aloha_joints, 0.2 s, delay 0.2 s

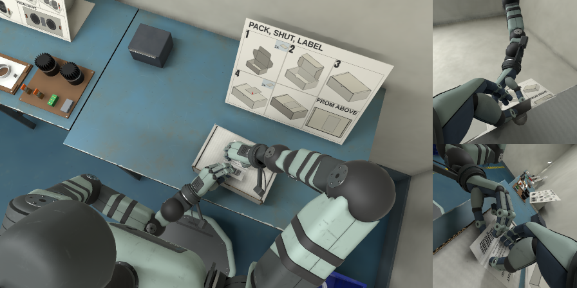R joints 128 17 10 119 -19 -7 -87, 403 -99 891, 1 0 -100, 15 99 0, 35, tips 13 15 105, 18 63 105, 3 63 105, -10 64 103. L joints 20 19 80 106 -70 -2 -153, 363 -90 903, 71 -62 -34, -44 0 -90, 15, tips 13 -24 104, 20 -52 105, 6 -51 104, -8 -35 50. Torso joints 745. Base. Camera 173 -127 1777, 28 11 -95, 36 -93 -1
[0.345, 0.328, 1.404, 1.853, -1.216, -0.039, -2.662, 0.19, 0.013, -0.024, 0.104, 0.020, -0.052, 0.105, 0.006, -0.051, 0.104, -0.008, -0.035, 0.050, 2.232, 0.304, 0.174, 2.084, -0.324, -0.123, -1.515, 0.44, 0.013, 0.015, 0.105, 0.018, 0.063, 0.105, 0.003, 0.063, 0.105, -0.010, 0.064, 0.103, 0.745, 0.000, 0.000, 0.000]

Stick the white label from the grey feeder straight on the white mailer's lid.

[0.297, 0.351, 1.386, 1.912, -1.229, -0.077, -2.723, 0.27, 0.013, -0.019, 0.104, 0.020, -0.053, 0.105, 0.005, -0.054, 0.105, -0.008, -0.034, 0.054, 2.230, 0.312, 0.171, 2.086, -0.330, -0.123, -1.524, 0.41, 0.011, 0.017, 0.104, 0.017, 0.064, 0.105, 0.003, 0.063, 0.105, -0.010, 0.064, 0.103, 0.744, 0.000, 0.000, 0.000]
